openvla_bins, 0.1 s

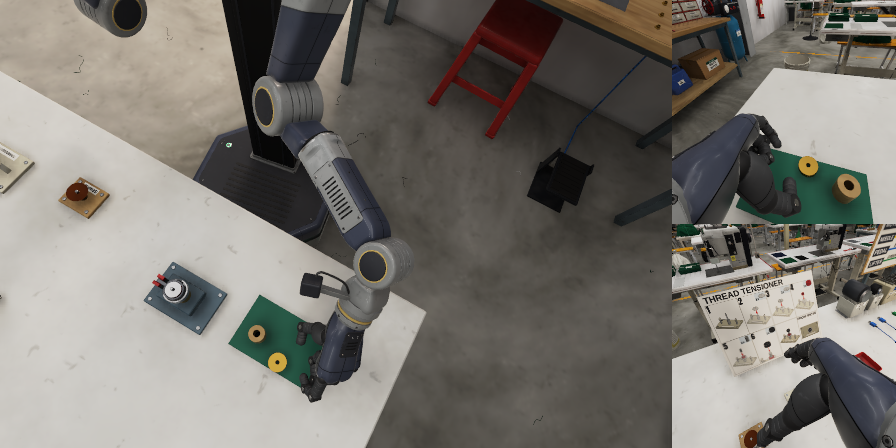R -545 -200 499, 16 80 58, -96 27 -12, 96, tips 15 -12 123, 21 106 124, 4 106 125, -13 107 122, -28 104 102. L -61 225 637, -62 33 72, -10 -93 34, 27, tips 16 -17 108, 17 -74 107, 6 -44 73, -10 -40 65, -21 -39 59. Base. Camera 724, 9 -35 -93

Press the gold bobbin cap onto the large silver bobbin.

128 128 128 128 128 128 255 128 128 128 128 128 128 128 128 128 128 128 128 128 128 128 120 129 130 128 128 128 66 128 128 128 129 128 128 128 128 128 128 128 129 128 128 128 128 128 128
